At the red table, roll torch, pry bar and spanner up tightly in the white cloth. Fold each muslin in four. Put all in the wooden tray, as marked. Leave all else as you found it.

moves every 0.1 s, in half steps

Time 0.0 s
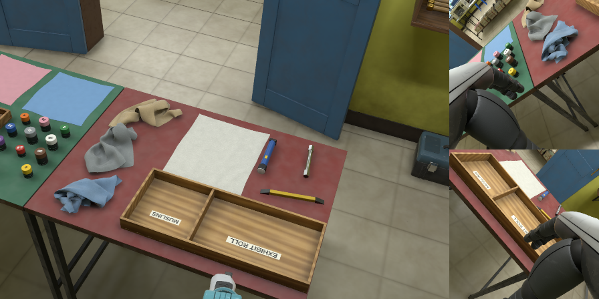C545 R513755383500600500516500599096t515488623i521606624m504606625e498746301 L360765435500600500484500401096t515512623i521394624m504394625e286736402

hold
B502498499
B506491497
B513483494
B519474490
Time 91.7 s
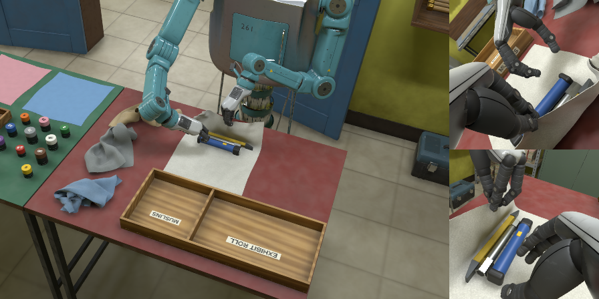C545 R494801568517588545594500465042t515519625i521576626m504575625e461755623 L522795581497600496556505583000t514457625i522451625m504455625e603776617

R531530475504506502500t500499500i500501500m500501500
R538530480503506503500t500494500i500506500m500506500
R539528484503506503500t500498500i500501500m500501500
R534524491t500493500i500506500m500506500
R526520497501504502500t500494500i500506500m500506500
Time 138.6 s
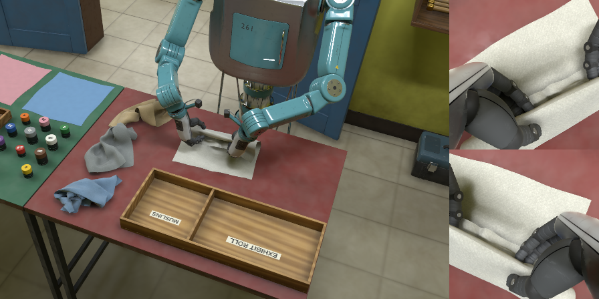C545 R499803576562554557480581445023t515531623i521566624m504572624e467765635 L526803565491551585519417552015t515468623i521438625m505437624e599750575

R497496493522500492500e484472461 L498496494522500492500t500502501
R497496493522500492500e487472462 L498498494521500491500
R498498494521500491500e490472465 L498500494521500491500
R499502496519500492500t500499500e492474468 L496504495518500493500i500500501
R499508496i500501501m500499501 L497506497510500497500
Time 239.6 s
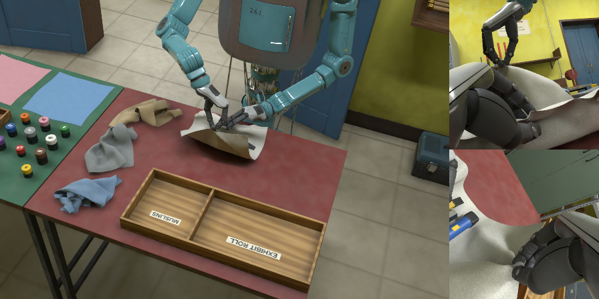C545 R508776555489595471594500465000t514544622i520557625m504552622e469744641 L522805588419553474524570567011t515466624i521439625m504440625e625776651

Lt501487496i500509497m500505498
Lt500502501i500499501m500500501
Lt500504501i500497501m500498501
Lt500498500i500502500m500501500
Lt501488496i500508497m500505498
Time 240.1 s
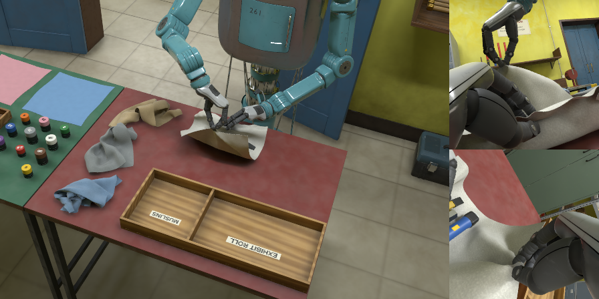C545 R508776555489595471594500465000t514544622i520557625m504552622e469744641 L522806588419553474524570567007t515463623i521442625m504441625e625776651

Lt501486495i499510497
Lt501489496m500504498
hold
Li500508497
L498500501t502489496m500502500
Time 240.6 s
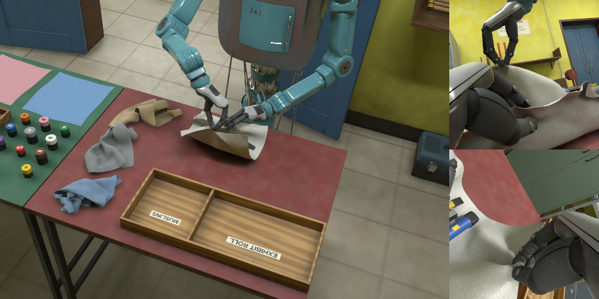C545 R508776555489595471594500465000t514544622i520557625m504552622e469744641 L522806588419553474524570567000t515458622i520444624m504446623e625776651

hold
hold
Li499509497
hold
hold
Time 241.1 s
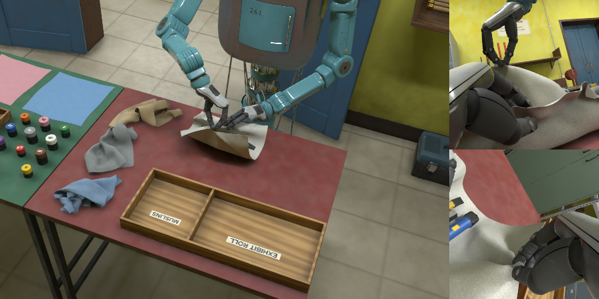C545 R508776555489595471594500465000t514544622i520557625m504552622e469744641 L522806588419553474524570567000t515458622i521444625m504447623e625776652

Lt502489496m500502500
hold
Lt502488496
Li500510496
hold
Lt502488495m501502499
hold
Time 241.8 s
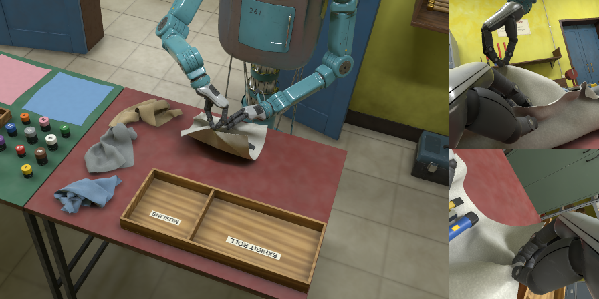C545 R508776555489595471594500465000t514544622i520557625m504552622e469744641 L522806588419553474524570567000t516457623i522444625m504447624e625776652

hold
Lm500503499
hold
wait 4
R499502496497500500500 L500496500504500499500
R498504491 L500494497512500496500
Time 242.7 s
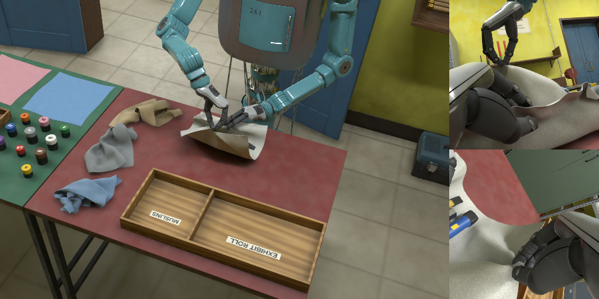C545 R508776555489595470594499465000t514544622i520557625m504552622e469744641 L522805588420554475525569568000t516457623i522444625m504448624e625776652

R496504488496500501500 L499490496519500492500
R494504487494500502500 L496488495524500491500
R495506484494500502500 L496486495525500490500
R495506484494500502500 L498486494525500490500
R493506482494500502500 L498486494527500491500
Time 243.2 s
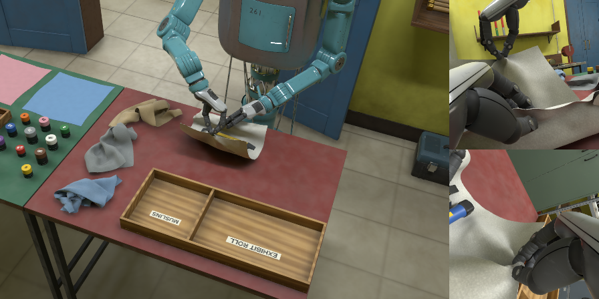C545 R507778551488593466594499466000t514544622i520557625m504552622e470744640 L522802587424564488530550581000t516457623i522444625m504448624e620777659

R493506482494500502500 L498486494528500490500
R495506484494500502500 L498486494527500489500
R495506484494502502500 L498488494527500489500e469500500
R495506484495502504500 L499488493527500489500e482500481
R496506485495500504500 L498488491525500490500e490500469
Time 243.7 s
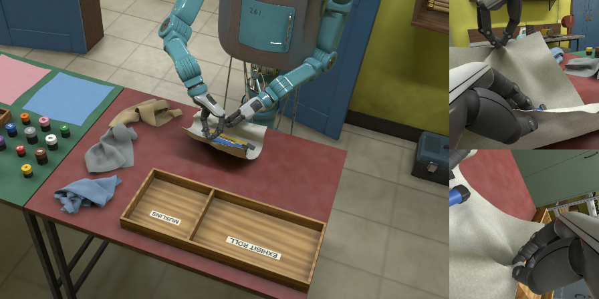C545 R505780546485591462594500465000t514544622i520557625m504552622e471743639 L522800586431572506534525591000t515457623i522445625m504448624e611777660

R494506487496500501500t503513495 L498488491527500491500e493498462
R496508488496500501500 L497490493528500490500e496496454
R496508488496500501500 L495488491527500489500e499494447
R497508490496500501500 L497490490527500489500e500494443
R494508489496500501500i500486495m500499500 L497490490525500490500e502492442
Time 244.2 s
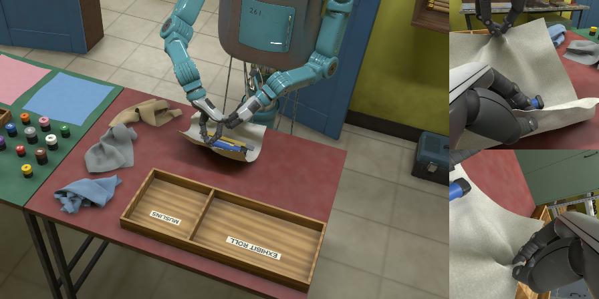C545 R504782543485590458594500465000t514545622i520557625m504552622e473743638 L521797585438574524534499594000t515457623i522445625m504447625e610776648

R496508488496500501500 L497490490527500491500e501488440
R496506488496500501500 L498490491528500490500i498510496e499484439
R497508490497500503500t503514494m501498499 L498490491527500489500e499480439
R497508490495500504500 L497492490525500490500e499478439
R497508490 L497492490527500491500e498476440
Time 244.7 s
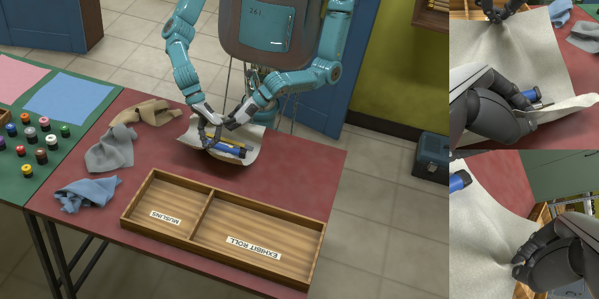C545 R503784540483588455594500465000t514545622i522557625m505551622e474743637 L520795583444572542533473591000t514457623i521445625m504446625e610772632

R497508493497500500500 L497492490528500490500e496474441
R498506494497500500500 L497492490528500490500e493470444
R496506495 L497494490527502489500e492468445
R497504497498500501500 L497494490525502490500e491466448
R499504496 L497494490525500490500e489466452
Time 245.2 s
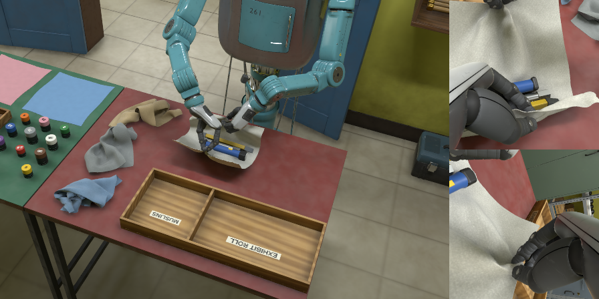C545 R502786538483587454594500465000t514545622i522557625m505551622e475743636 L519794581451564559530449581000t514457623i521445625m504446625e609764618

R499504496 L497494490528500490500e485464456
R499502496 L497496490528500490500e477468462
R499502496498500501500 L497496490525500490500e469470471
R499504496 L495496491525500490500
L497494493525500490500
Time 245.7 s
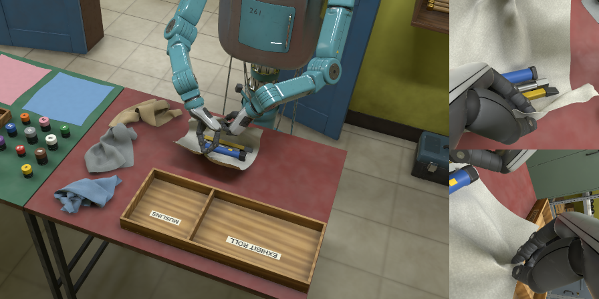C545 R502787537483587453594500465000t514545622i522557625m505551622e476742635 L519792579456552573524428565000t514457623i521445625m504445625e602756609

R497502497 L498496494522500492500
R497502497 L498496494516500495500
L499498496507500497500
L500498500
hold
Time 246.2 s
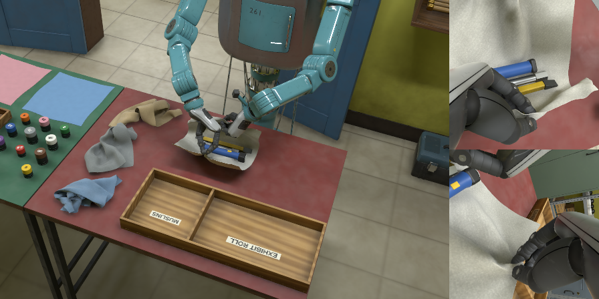C545 R501787537483587453594500465000t514545622i522557625m505551622e477742635 L518792578457546578522421558000t514457623i521445625m504445625e597751606

hold
hold
hold
hold
hold
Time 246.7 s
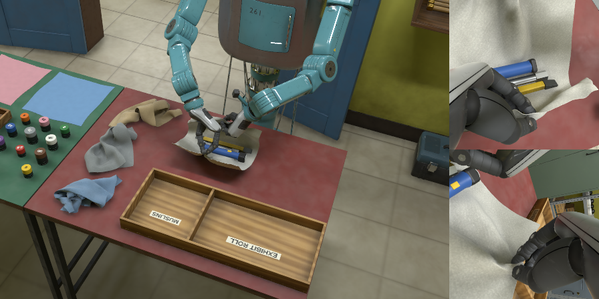C545 R501787537483587453594500465000t514545622i522557625m505551622e477742635 L518792578457546578522422558000t514457623i521445625m504445625e597751606

hold
hold
R503498503 L499502498
R503496507502500499500 L499504496496500501500
R504494512503500497500 L498508494494500502500
R505494516506500498500 L498512494491500502500
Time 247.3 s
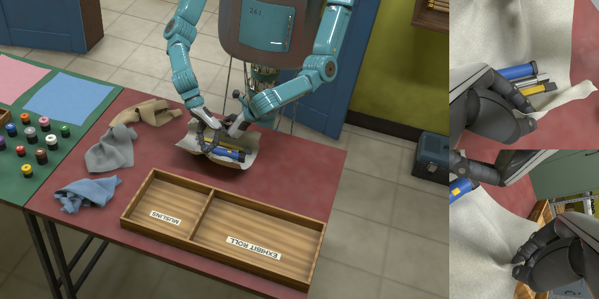C545 R502786539484588455594500465000t514545622i522557625m505551622e476743636 L518793577457548576522424561000t514457623i521445625m504446625e597752606

R507494518506500498500 L497514493490500503500
R507494518506500498500 L499514493490500503500
R504496515 L498512494493500503500
R503496510504500499500 L499508496494500502500
L499504498
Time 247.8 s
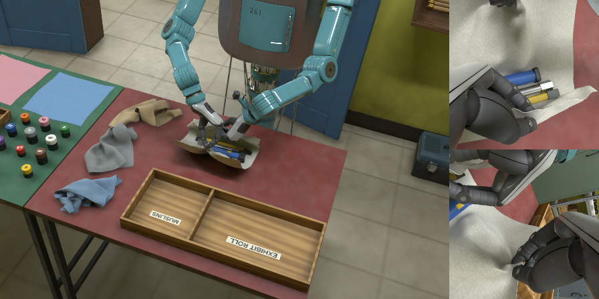C545 R503785542485590458594500465000t514545622i522556625m505551622e474744638 L517796575456552573524429566000t514457623i521445625m504446625e598753607

hold
hold
hold
hold
hold
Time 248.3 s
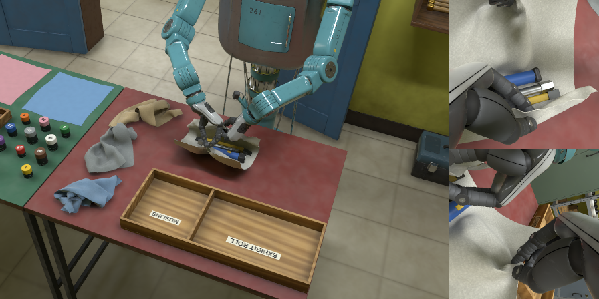C545 R504785542485590459594500465000t514545622i522556625m505551622e474743637 L517796575456552573524429566000t514457623i521445625m504446625e598753607

hold
hold
Lt503488496
Lt502493498i500507498m500502499
Lt501504501i500499500m500496500
Lt501509501i500495500m500493500
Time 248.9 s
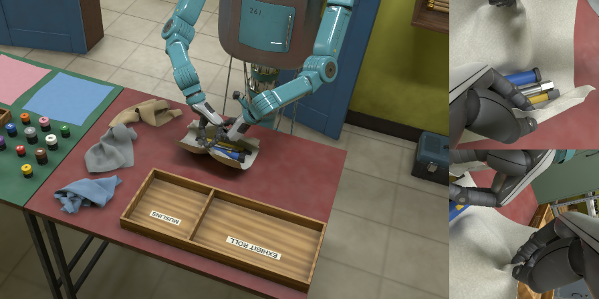C545 R504785542485590459594500465000t514545622i522556625m505551622e474743637 L517796575456552573524429566000t514459623i521444625m504445625e598753607

Lt501510501i500494500m500493500
hold
Li500498501
Lt500501500
L502500499t500504500i500497500m500497500
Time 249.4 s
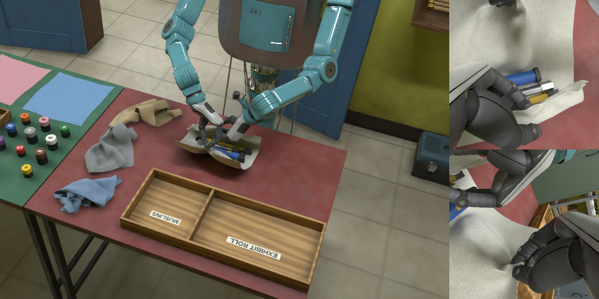C545 R504785542485590459594500465000t514545622i522556625m505551622e474743637 L517796575456552573524429566014t515467624i521439626m504439625e598753607

L502498499
L503494497497500500500i500496500m500496501
L506486495491508502500t500505500i500495500m500496500
L512480493484514505500m500496500
L515472490478518508500t500506500i500495500m500495500
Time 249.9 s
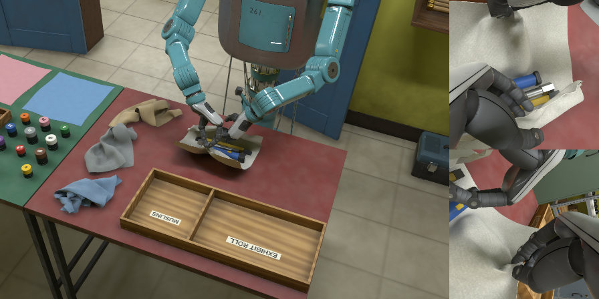C545 R504785542485590459594500465000t514545622i522556625m505551622e474743637 L519793574459558571530435570026t515474624i521432625m504433625e600753606

L518470491475522507500t500503500i500497500m500497500
L519470492474524506500t500505500i500495500m500495500
L521474494475522507500i500497500m500497500
L520480496475522507500t500505500i500496500m500496500
L522484498475522507500i500497500m500497500
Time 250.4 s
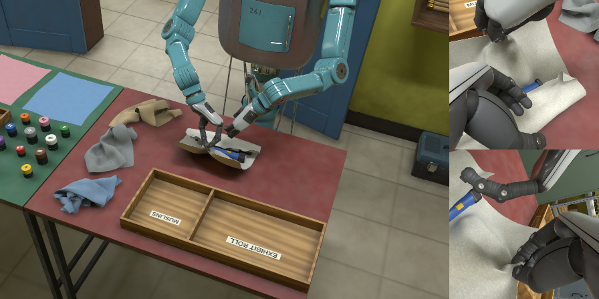C545 R504785542485590459594500465000t514545622i522556625m505551622e474743637 L525787572469572563549456575038t515480624i521427625m504427625e607754605

L520486499475524507500t500504500i500496500m500496500
L521488501475524507500
L521490501475522507500t500503500i500497500m500497500
L521490501475522507500t500503500i500497500m500497500
L521490501475522507500t500504500i500497500m500497500
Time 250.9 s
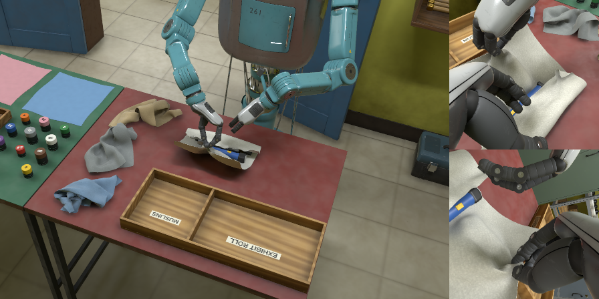C545 R504785542485590459594500465000t514545622i522556625m505551622e474743637 L531784572476583550567477571048t515484624i521422625m504422625e616755606

L521490501477522506500i500497500m500497500
L521490501475522507500t500503500i500497500m500497500
L522492502474522506500t500503500i500497500m500497500
L522492502474522506500t501503500i500497500m500497500
L522490502475524507500t501503500i500497500m500497500
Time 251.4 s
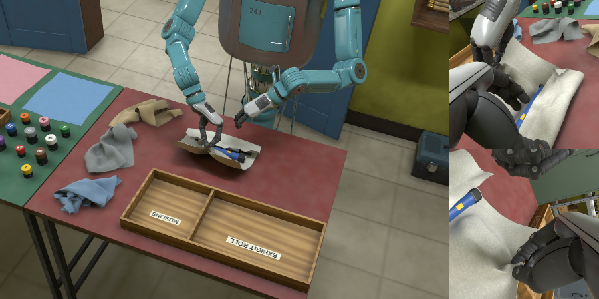C545 R504785542485590459594500465000t514545622i522556625m505551622e474743637 L537782571479592533581497559056t515489624i521417625m504417625e624755607

L521490504475524507500t500504500i500497500m500497500
L521494506475522507500i500497500m500497500
L516496510475522507500t500503500i500497500m500497500
L514498514475522507500t500503500m500497500
L514498517477522506500t500503500i500497500m500497500
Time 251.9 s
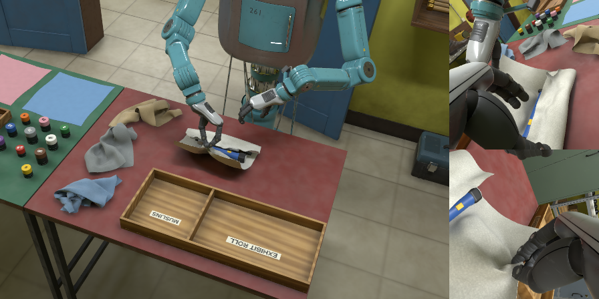C545 R504785542485590459594500465000t514545622i522556625m505551622e474743637 L541781573478596515591514539065t515493624i521413625m504413625e633756610

L514500520477522506500t500503500
L514500520475522507500t500503500i500497500m500497500
L512500521475522507500t500503500i500497500
L512500521475524507500t500503500i500497500m500497500
L514502520474524506500t500503500i500497500m500497500
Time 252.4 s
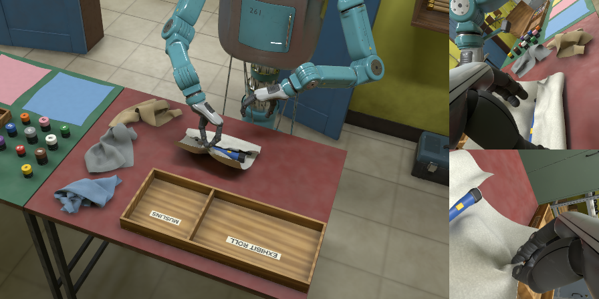C545 R504785542485590459594500465000t514545622i522557625m505551622e474743637 L545781578474596497595526515073t515497624i521409626m504409625e641756614

L514502520474522506500t500503500i500497500m500497500
L514500520475522507500t500503500m500497500
L514500517475522507500t500503500i500497500m500497500
L513502516477522506500t500503500
L510502515481518505500
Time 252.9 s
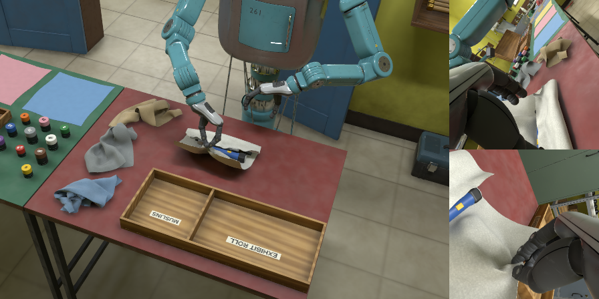C545 R504785542485590459594500465000t514545622i522557625m505551622e474743637 L548781582466592481594532489082t515502624i521405626m504405625e649755618

L507500512488512504500
L502500506494506502500
L501500502
hold
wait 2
Lt509495502i500495499m500498500
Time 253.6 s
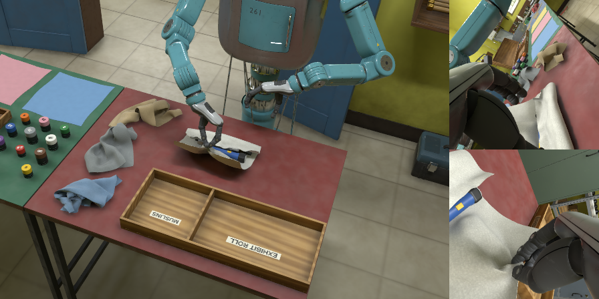C545 R504785542485590459594500465000t514545622i522557625m505551622e474743637 L549781583464591479593533484083t515503624i521405626m504405625e651755619

Lt538473499i501480493m500489499
Lt556445484i503467485m500471497
Lt547423464i505463477m501451483
Lt509419452i504474481m501456478
Lt484442463i502486488
